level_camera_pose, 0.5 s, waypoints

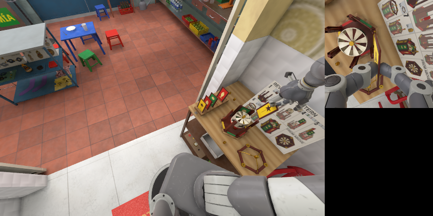R 621 588 377, 10 99 10, 100 -10 -1, 0, tips 0 -12 175, 30 95 176, 0 9 178, -30 94 176. Base. Camera 924, 0 86 51, 100 1 0
R655647344510599510600490499000t500500500i500500500m500500500r500500500 B500500500

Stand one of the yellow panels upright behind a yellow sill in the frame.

R655650344t500508497m500486494
